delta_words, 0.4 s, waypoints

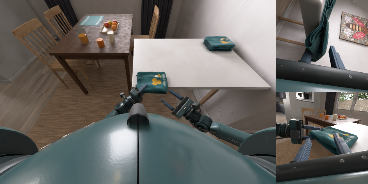R 161 445 290, -69 -2 72, 69 -32 65, 59. L 49 486 381, 67 3 74, 0 -100 4, 39. Base. Head 0 54. Camera 1286, 0 81 58, 100 0 0

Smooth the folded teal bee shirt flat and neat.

R right 10 down 5 near 5 tipnear 2 cw 2 tipleft 3 L right 0 B500500500
